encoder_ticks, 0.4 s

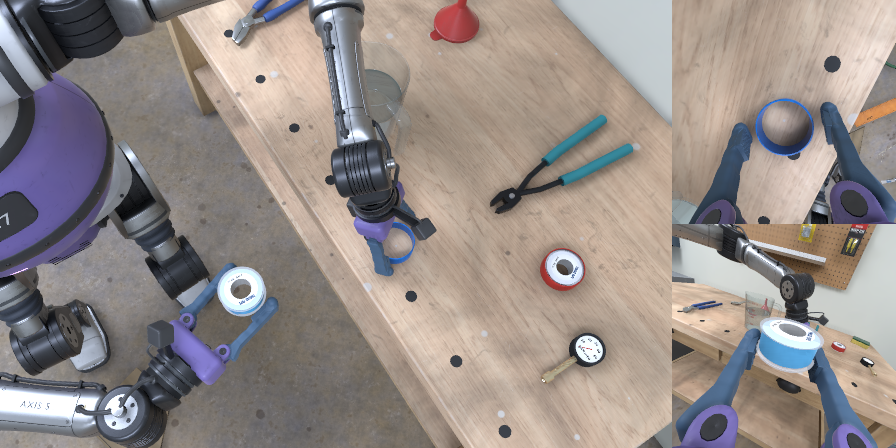R joints 61 -11 -59 52 -50 56 -81, 478 265 158, -31 95 0, 95 31 0, 57. L joints 106 78 -118 102 74 -68 64, 484 510 20, 26 18 -95, 58 -82 0, 86. Torso joints 220. Camera 743 234 984, -32 20 -93, 53 85 0
2745,1917,1375,2636,1482,2688,1124,57,3250,2934,703,3211,2889,1277,2776,86,220

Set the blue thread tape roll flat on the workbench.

2744,1918,1375,2636,1482,2688,1123,46,3330,2944,727,3222,2930,1185,2744,86,221
